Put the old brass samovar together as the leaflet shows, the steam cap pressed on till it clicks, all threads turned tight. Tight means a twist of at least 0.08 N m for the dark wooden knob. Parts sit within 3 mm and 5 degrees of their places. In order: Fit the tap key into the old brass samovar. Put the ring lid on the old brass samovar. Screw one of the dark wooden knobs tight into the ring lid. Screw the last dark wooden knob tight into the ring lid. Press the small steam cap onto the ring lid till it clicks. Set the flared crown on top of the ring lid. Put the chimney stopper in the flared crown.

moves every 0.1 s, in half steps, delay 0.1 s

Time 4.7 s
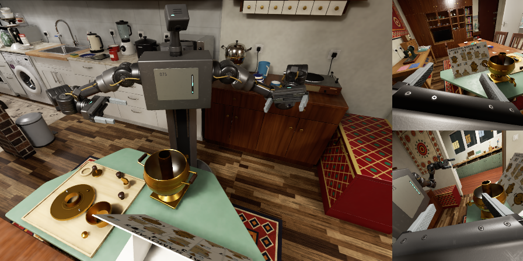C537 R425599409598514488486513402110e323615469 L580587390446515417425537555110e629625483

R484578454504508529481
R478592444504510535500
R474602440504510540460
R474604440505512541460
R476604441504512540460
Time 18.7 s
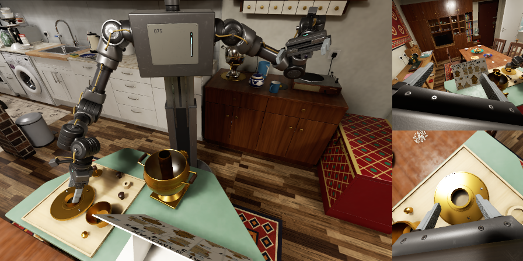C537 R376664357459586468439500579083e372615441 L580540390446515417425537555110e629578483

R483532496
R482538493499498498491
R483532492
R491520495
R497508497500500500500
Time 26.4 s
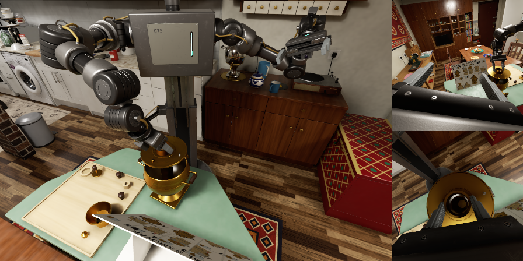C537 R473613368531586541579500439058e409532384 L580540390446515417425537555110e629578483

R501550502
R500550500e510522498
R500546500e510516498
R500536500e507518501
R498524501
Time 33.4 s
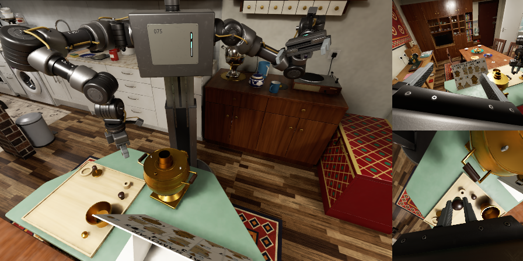C537 R431632383500600500551500414024e380532390 L580540390446515417425537555110e629578483

R596442471500512500500
R595450472500512500500
R577468475500510500500
R554484483500506500500
R527496492
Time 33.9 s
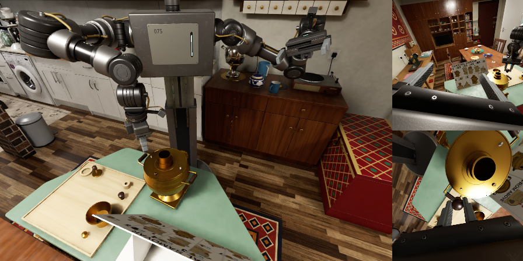C537 R454618376499600500542501409024e400523386 L580540390446515417425537555110e629578483

hold
hold
hold
hold
R500506500
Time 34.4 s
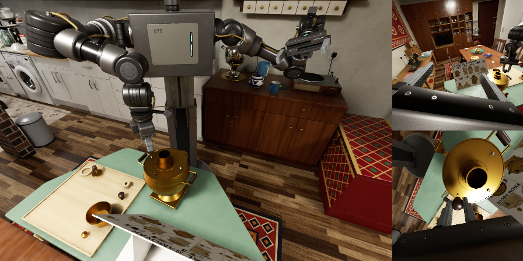C537 R458618375500600500541500409024e404523386 L580540390446515417425537555110e629578483

R500514500500502500500
R497526499
R496534500
R497534499
R500528500499500498500
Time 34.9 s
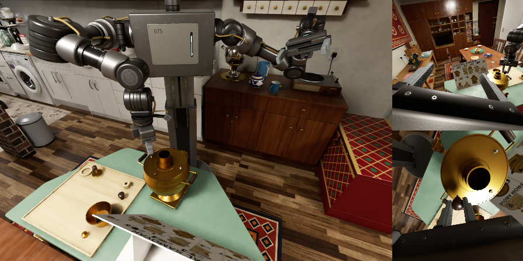C537 R457622375499600500540501409024e404527385 L580540390446515417425537555110e629578483

R500518500
R498512501
hold
hold
R500504500
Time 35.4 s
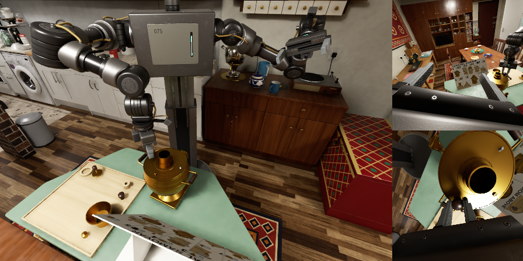C537 R457627375500600500540500409024e404530385 L580540390446515417425537555110e629578483

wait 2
R500504500500546500500e500504500
R500504500500594500500
R500504500500616500500
R500504500500618500500e497510499
R500504500500618500500e502500499
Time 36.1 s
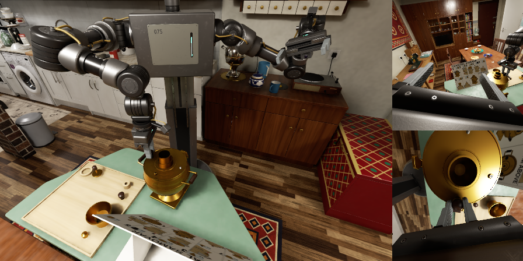C537 R457627375500600500480500402024e403532385 L580540390446515417425537555110e629578483

R500504500500620500500
R499504498500620500500e500502500
R499504498500618500500e504500500
R499504498500618500500e504502500
R500504500500618500500e504500500
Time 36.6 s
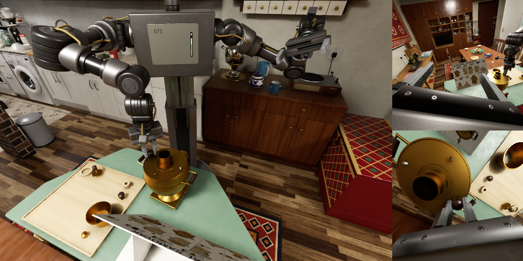C537 R458627375500600500405500468024e403532385 L580540390446515417425537555110e629578483

R500504500500620500500
R498504501500620500500e500502500
R497504499500618500500e497498499
R497504499500618500500
R498504501500618500500e500498500
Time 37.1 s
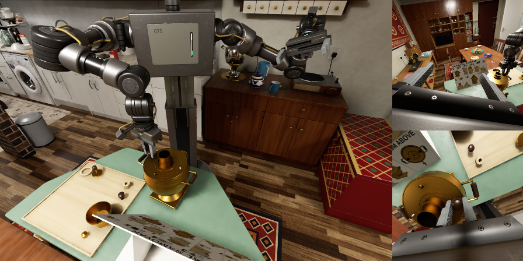C537 R458627375500600500424500565024e403532385 L580540390446515417425537555110e629578483

R498504501500620500500
R498504501500618500500e500502500
R498504501500618500500e497496499
R498504501500618500500
R498504501500620500500e500508500
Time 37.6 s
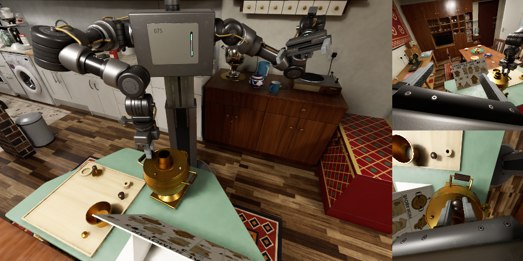C537 R458627375500600500518500598024e403532385 L580540390446515417425537555110e629578483

R498504501500620500500e500498500
R498504501500610500500
R498504501500572500500
R498504501500530500500
hold
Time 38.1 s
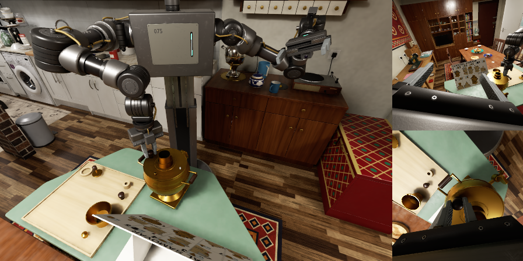C537 R458627375500600500585500552024e403533385 L580540390446515417425537555110e629578483

hold
R498504501500498500510
R498504501500498500508
hold
hold
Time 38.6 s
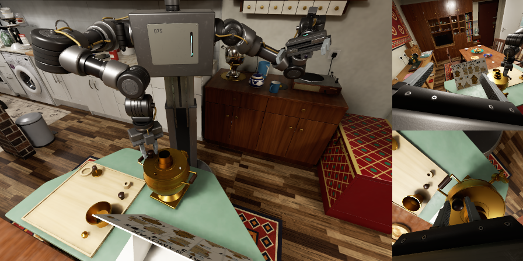C537 R457627375500600500586500552034e403534385 L580540390446515417425537555110e629578483

R500498500500494500500
R500498500500456500500e504484500
R500498500500414500500
R500498500500390500500
R500500500500386500500
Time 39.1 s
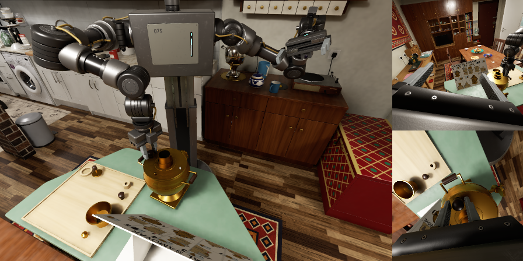C537 R457627375500600500559500581032e404531385 L580540390446515417425537555110e629578483

R500500500500386500500e512474501
R500500500500386500500
R500500500500388500500
R501500502500386500500
R498500501500384500500e512472503
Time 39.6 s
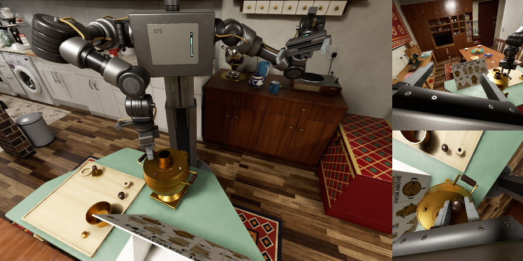C537 R458627375500600500463500593032e406526385 L580540390446515417425537555110e629578483

R498500501500386500500
R500500500500388500500
R500498500500386500500
R500500500500386500500e517478504
R500500500500386500500e507492501
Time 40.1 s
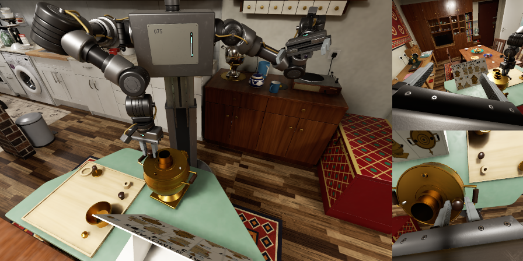C537 R457627375500600500401500517032e410520386 L580540390446515417425537555110e629578483

R500500500500388500500
R498500501500386500500e496500500
R498498501500386500500
R500500500500386500500e500498500
R500500500500386500500e497508499
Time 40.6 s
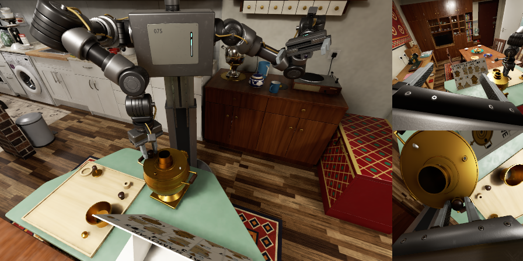C537 R457627375500600500433500426032e411518386 L580540390446515417425537555110e629578483

R500500500500384500500
R500500500500384500500e496502500
R500500500500386500500
R498500501500388500500e500502500
R500500500500392500500e500500500
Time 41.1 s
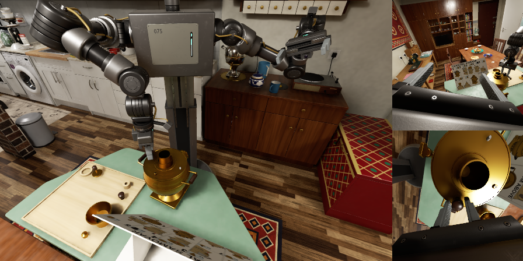C537 R457627375500600500528500404032e411519386 L580540390446515417425537555110e629578483

R500500500500414500500
R500500500500444500500
R498500501501472502500
hold
R500498500500498500500
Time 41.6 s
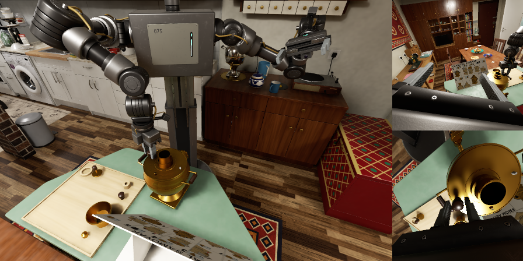C537 R457627375500600500574500433032e411518386 L580540390446515417425537555110e629578483

R500498500499500498490
hold
hold
hold
R500500500500508500500
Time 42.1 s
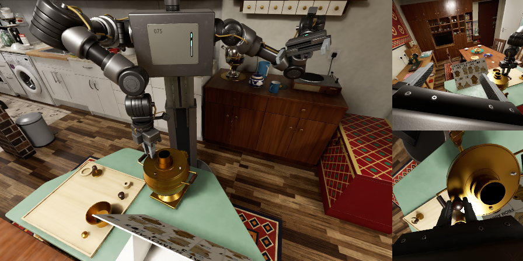C537 R457627375500600500574500433025e411517386 L580540390446515417425537555110e629578483

R500500500500542500497
R500500500500582500500
R500500500500604500500
R500500500500608500500
R500500500500610500500
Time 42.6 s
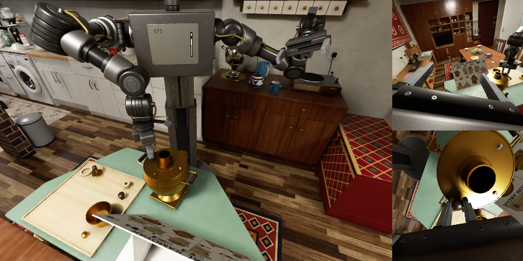C537 R458627375500600500527500404025e409521386 L580540390446515417425537555110e629578483

R500500500500610500500
R498500501500608500500
R498500501500610500500
R500500500500610500500e488516499
R500500500500610500500
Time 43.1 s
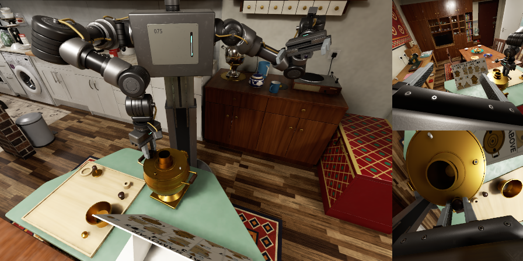C537 R458627375500600500435500424025e406527385 L580540390446515417425537555110e629578483

R500500500500608500500
R500500500499608498500
R498500501499608498500
R498500501500608500500e496512500
R500500500500608500500e502496499
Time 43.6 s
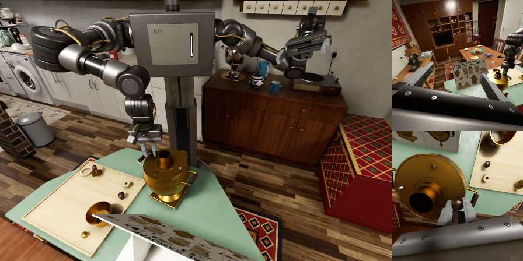C537 R457627375500600500400500509025e403532385 L580540390446515417425537555110e629578483

R500500500500608500500e504496500
R500500500500608500500
R498500501502608499500e503498501
R498500501500608500500
R498500501500608500500e500504500
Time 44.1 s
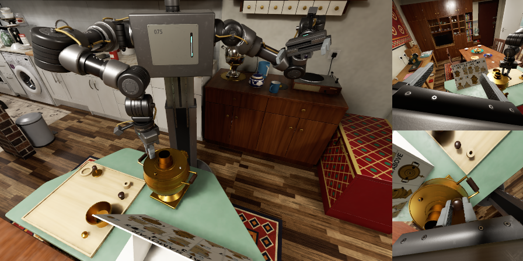C537 R458627375500600500451500587025e403533385 L580540390446515417425537555110e629578483

R498500501500608500500e500496500
R498500501500608500500
R498500501500610500500e496506500
R497500499500608500500e500494500
R497500499500608500500
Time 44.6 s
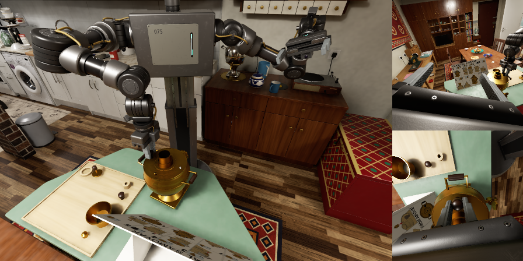C537 R458627375500600500544500590025e403533385 L580540390446515417425537555110e629578483

R498500501500602500500e500504500
R498500501500566500500
R498500501500526500500
hold
hold
